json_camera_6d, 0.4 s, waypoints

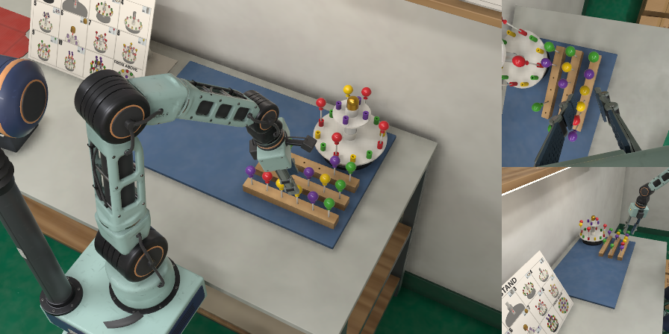R 92 26 1588, 29 48 83, 2 86 -50, 39. Base. Camera 1421, -6 -62 -78
{"arm": {"position": [0.092, 0.026, 1.588], "rotation": [0.957, -0.159, -0.244, 0.016, 0.865, -0.502], "gripper": 0.039}, "base": [0.000, 0.000, 0.000]}

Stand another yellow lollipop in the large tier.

{"arm": {"position": [0.104, 0.046, 1.630], "rotation": [0.957, -0.160, -0.244, 0.016, 0.864, -0.502], "gripper": 0.039}, "base": [0.000, 0.000, 0.000]}
